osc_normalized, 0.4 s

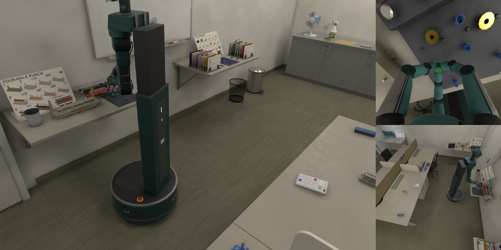R 376 -244 45, 0 0 -100, -96 -28 0, 12, tips 0 -14 152, 12 7 152, -13 7 152. Base. Camera -908 1329 950, 32 -79 -52, -92 -39 2

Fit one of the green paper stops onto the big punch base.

[0.124, 0.530, 0.092, 0.004, 0.002, 0.187, 1.00, 0.000, 0.000, 0.000, 0.000, 0.000, 0.000, 0.000, 0.000, 0.000, 0.000, 0.000, 0.000]
